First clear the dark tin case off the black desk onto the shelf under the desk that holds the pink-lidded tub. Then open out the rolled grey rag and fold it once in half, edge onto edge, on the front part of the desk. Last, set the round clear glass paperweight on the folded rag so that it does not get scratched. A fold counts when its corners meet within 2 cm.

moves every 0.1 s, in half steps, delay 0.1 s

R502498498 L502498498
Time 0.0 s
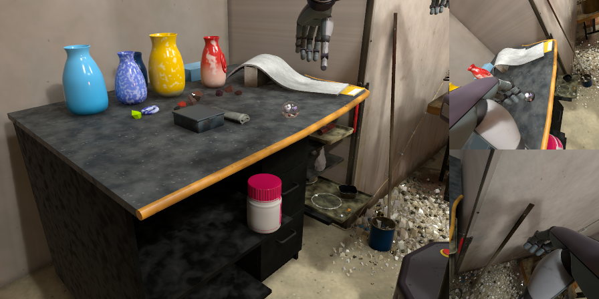C523 R702525605500600500503500600114t515476637i521609641m504609641r487610636l472611618e770453519 L562543486500600500497500400114t515524637i521391641m504391641r487390636l472389618e636449478

E490495
L502498498 E467481
E433462
E400443
E376429
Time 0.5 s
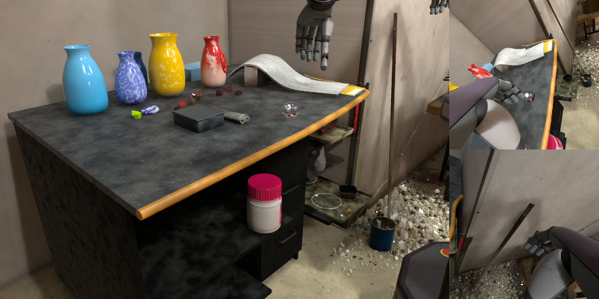C523 R702525605500600500503500600114t515476637i521609641m504609641r487610636l472611618e770453519 L562543486500600500497500400114t515524637i521391641m504391641r487390636l472389618e636449479

E367424
E375429
E399443
E434463
hold
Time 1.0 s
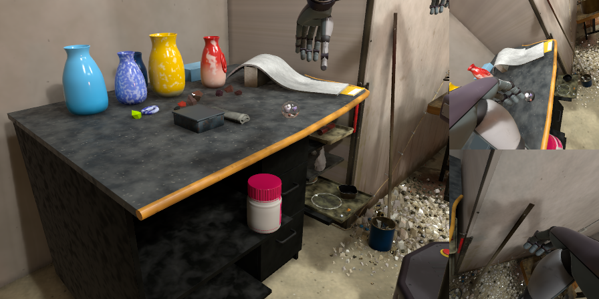C523 R702525605500600500503500600114t515476637i521609641m504609641r487610636l472611618e770453519 L562543486500600500497500400114t515524637i521391641m504391641r487390636l472389618e636449479

hold
hold
hold
hold
hold
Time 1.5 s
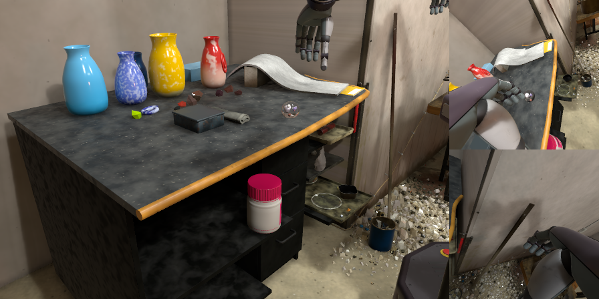C523 R702525605500600500503500600114t515476637i521609641m504609641r487610636l472611618e770453519 L562543486500600500497500400114t515524637i521391641m504391641r487390636l472389618e636449479

hold
Lt500502499i500497498m500499499
Lt500509495i500489494m500493496r500496498l500499499
Lt500516490i500485490m500486491r500491495l499493496
Lt500518487i500484488m500483488r500481487l499489493
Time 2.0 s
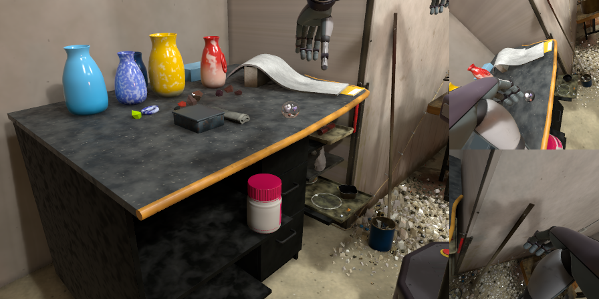C523 R702525605500600500503500600114t515476637i521609641m504609641r487610636l472611618e770453519 L562543486500600500497500400114t515530635i521384637m504387638r487388635l472390619e636449479

Lt500515488i500489491m500482487r500486489l497478483
Lt500509492i500490492m500490492r500485488
Lm500494496l499491492
Lm500498498l499496496
Lt500499501i500503503m500503503r500503503l501504504
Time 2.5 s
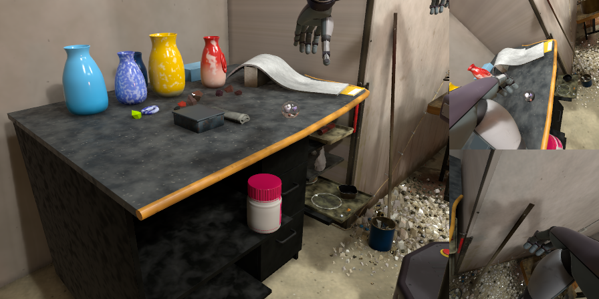C523 R702525605500600500503500600114t515476637i521609641m504609641r487610636l472611618e770453519 L562543486500600500497500400114t515548621i521367624m504367624r487366619l469369603e636449479

L497500501500496500500t500489509i500512510m500512510r500512510l502512510
L492502504502492501500t500489509r500512510
L479506510502480501500t500491508i500512509m500513509r500512509l501511508
L468510515503470502500t500496504i500505504m500506504r500505504
L459514521506462502500i500505503m500505503r500505503
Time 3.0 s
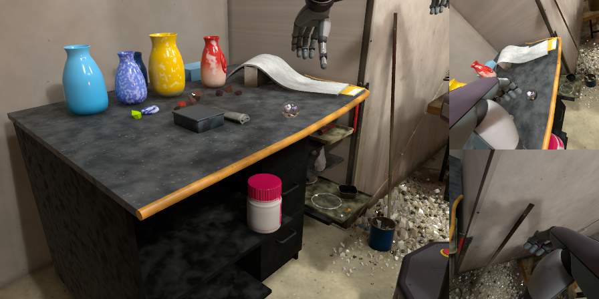C523 R702525605500600500503500600114t515476637i521609641m504609641r487610636l472611618e770453519 L559544488500600501506501400114t515536631i521381635m504382636r487381631l471383614e635449479

L454516522506460502500t500494503i500504502
L451518522506456502500t500495502
L450518524505454503500
L449518525505452503500
L448518527505452503500
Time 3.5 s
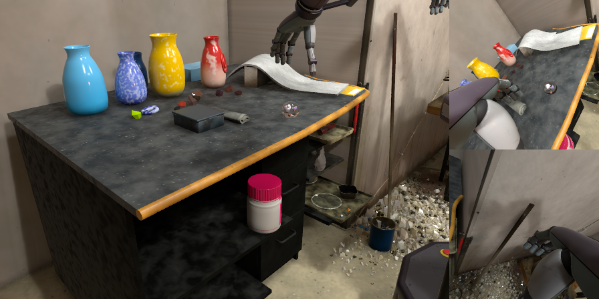C523 R702525605500600500503500600114t515476637i521609641m504609641r487610636l472611618e770453519 L550548492499600504533504406114t515531634i521385637m504384637r487383632l471383614e633450480

L446520526505452503500
L446520526505452503500
L447520524505452503500
L448518527507450505500
L449518525507452505500
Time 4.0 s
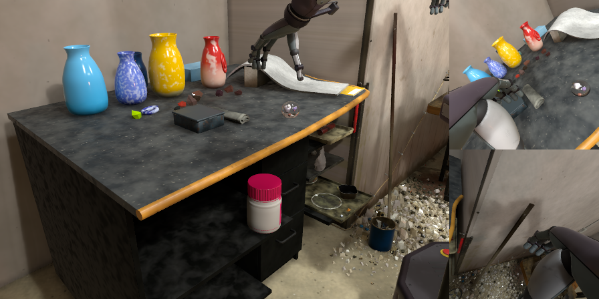C523 R702525605500600500503500600114t515476637i521609641m504609641r487610636l472611618e770453519 L538552498496600506563507423114t515530634i521385637m504384637r487383632l471383614e631451481

L450518527505454503500
L450518524505454503500
L449518525505454503500
L449518525505452503500
L447520524505452503500
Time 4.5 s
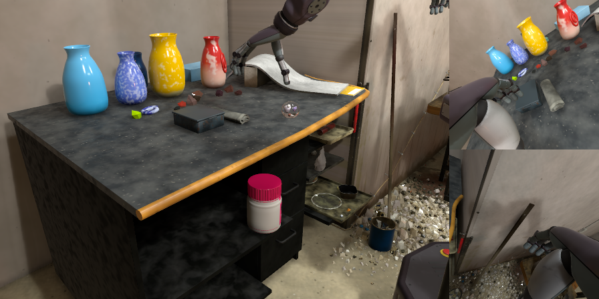C523 R702525605500600500503500600114t515476637i521609641m504609641r487610636l472611618e770453519 L527557503492599508585511448114t515530634i521385637m504384637r487383632l471383614e627453483

L451518522505456503500
L456516521503460502500
L459512521503464502500
L461512525505466503500
L460512523504466505500
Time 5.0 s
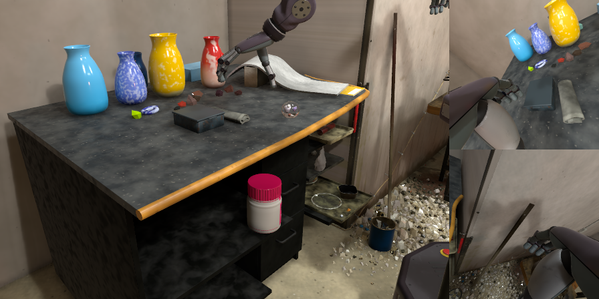C523 R702525605500600500503500600114t515476637i521609641m504609641r487610636l472611618e770453519 L517561508489599508596512476114t515530634i521385637m504384637r487383632l471383614e622456490

L458512522504462505500
L453512523502458504500
L449512525504454505500
L446514529505452503500
L446514529505452503500
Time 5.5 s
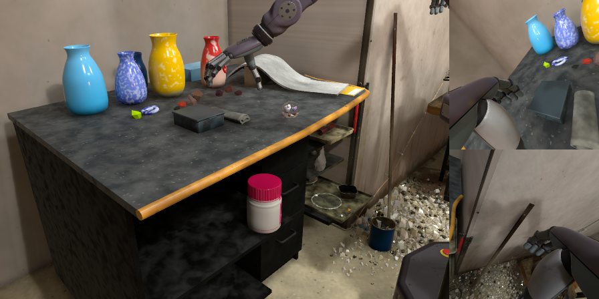C523 R702525605500600500503500600114t515476637i521609641m504609641r487610636l472611618e770453519 L508564513485599507599515505114t515530634i521385637m504384637r487383632l471383614e619465512

L445516528505452503500
L445518528505452503500
L445518528505452503500
L446518529505452503500
L449518528503454502500
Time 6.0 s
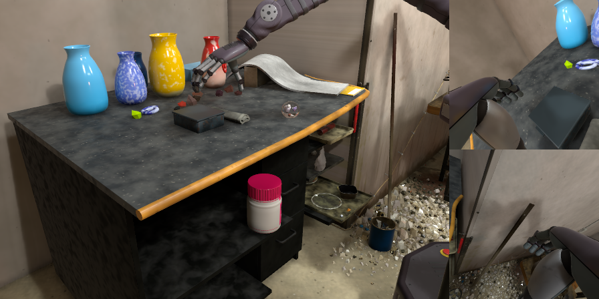C523 R702525605500600500503500600114t515476637i521609641m504609641r487610636l472611618e770453518 L496568519481598505591515538114t515530634i521385637m504384637r487383632l471383614e617487537

L453518526503456502500
L454518524503456502500
L459516521505462503500
L468512515503470502500
L480506508503482502500
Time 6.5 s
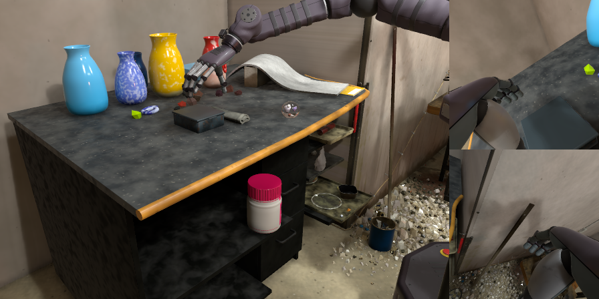C523 R702525605500600500503500600114t515476637i521609641m504609641r487610636l472611618e770453518 L486572524479598502575515564114t515530634i521385637m504384637r487383632l471383614e610510544

R504498498
hold
hold
L503498499500500500500
hold
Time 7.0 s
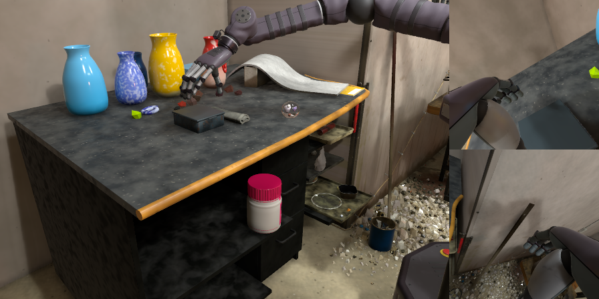C523 R702525605500600500503500600114t515476637i521609641m504609641r487610636l472611618e770453518 L484573525479598502571515569114t515530634i521385637m504384637r487383632l471383614e607515543

hold
hold
hold
L502496497
hold
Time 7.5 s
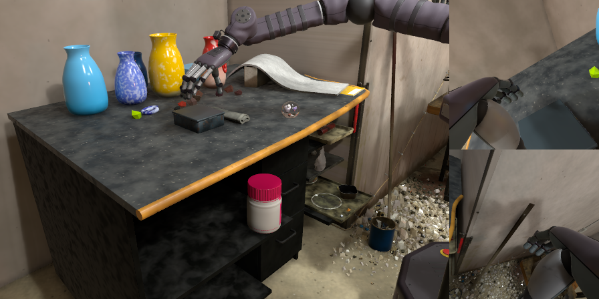C523 R702525605500600500503500600114t515476637i521609641m504609641r487610636l472611618e770453518 L484573525479598501571515569114t515530634i521385637m504384637r487383632l471383614e607515543

L504494498
L504496498
hold
hold
hold
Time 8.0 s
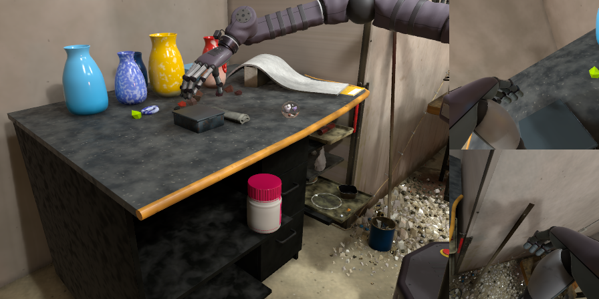C523 R702525605500600500503500600114t515476637i521609641m504609641r487610636l472611618e770453518 L484572525479598501571515568114t515530634i521385637m504384637r487383632l471383614e608515543

L498504499
L494512501
L486524503
L481534506
L477544506
